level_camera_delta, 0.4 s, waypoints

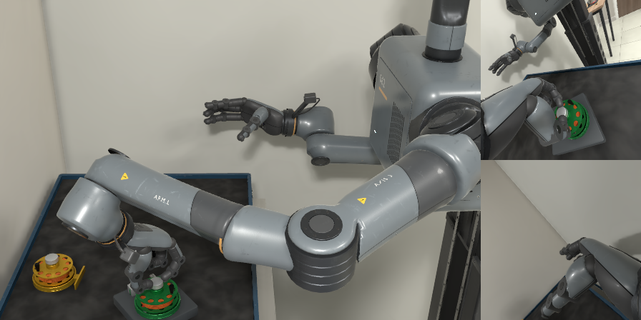R -31 617 1299, -78 6 -63, -62 -21 75, 96, tips 17 -13 122, 29 106 123, 6 107 125, -18 107 121. L -144 718 867, -1 100 1, -67 0 -75, 8, tips 20 -29 108, 25 -62 109, 6 -44 65, -13 -41 57. Base. Camera 783, 0 48 88, 100 0 0

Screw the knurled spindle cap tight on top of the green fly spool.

R500500499500500500500 L500501499499534500492t500482491i498518488m500499499r500500500 B500500500
